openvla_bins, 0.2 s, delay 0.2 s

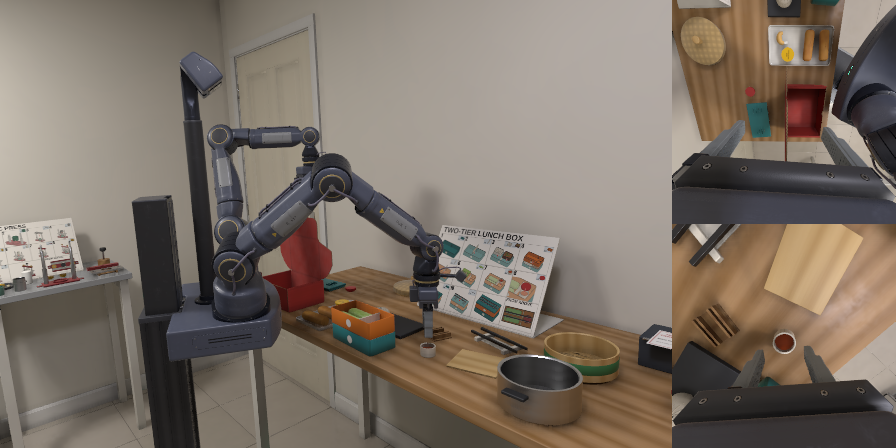R 243 276 1242, 5 99 16, -12 17 -98, 56. L -79 -89 1694, 6 99 16, -83 13 -55, 110. Base. Camera 559, -5 -99 -16

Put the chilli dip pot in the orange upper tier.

128 139 130 127 127 127 123 128 128 128 128 128 128 255 128 128 128
